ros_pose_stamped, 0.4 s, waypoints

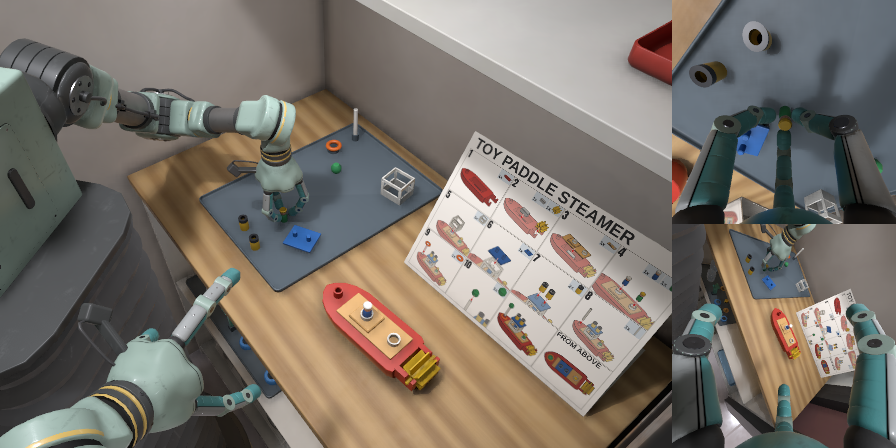R 368 -36 327, 7 84 -53, 96 8 26, 142, tips 0 -82 147, 71 41 147, -71 41 147. L 281 440 38, 0 0 -100, -67 74 0, 22, tips 0 19 147, 17 -10 146, -16 -9 146. Base. Camera 597 -318 881, -17 65 -74, 97 24 -1
right_pose: {position: {x: 0.3683, y: -0.0358, z: 0.3266}, orientation: {x: -0.546, y: -0.684, z: -0.402, w: 0.268}}
right_gripper: {position: 0.1421}
right_thumb: {thumb_x: 0.0000, thumb_y: -0.0818, thumb_z: 0.1467}
right_index: {index_x: 0.0707, index_y: 0.0408, index_z: 0.1467}
right_middle: {middle_x: -0.0707, middle_y: 0.0408, middle_z: 0.1467}
left_pose: {position: {x: 0.2811, y: 0.4396, z: 0.0384}, orientation: {x: 0.361, y: -0.933, z: -0.001, w: 0.000}}
left_gripper: {position: 0.0218}
left_thumb: {thumb_x: 0.0000, thumb_y: 0.0190, thumb_z: 0.1466}
left_index: {index_x: 0.0165, index_y: -0.0096, index_z: 0.1464}
left_middle: {middle_x: -0.0161, middle_y: -0.0093, middle_z: 0.1462}
base: {forward: 0.0000, left: 0.0000, turn_left: 0.000}

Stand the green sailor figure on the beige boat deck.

right_pose: {position: {x: 0.3685, y: -0.0358, z: 0.3269}, orientation: {x: -0.546, y: -0.685, z: -0.402, w: 0.268}}
left_pose: {position: {x: 0.2813, y: 0.4398, z: 0.0295}, orientation: {x: 0.361, y: -0.932, z: -0.002, w: 0.000}}
left_gripper: {position: 0.0219}
left_thumb: {thumb_x: 0.0000, thumb_y: 0.0189, thumb_z: 0.1466}
left_index: {index_x: 0.0166, index_y: -0.0097, index_z: 0.1464}
left_middle: {middle_x: -0.0162, middle_y: -0.0095, middle_z: 0.1461}
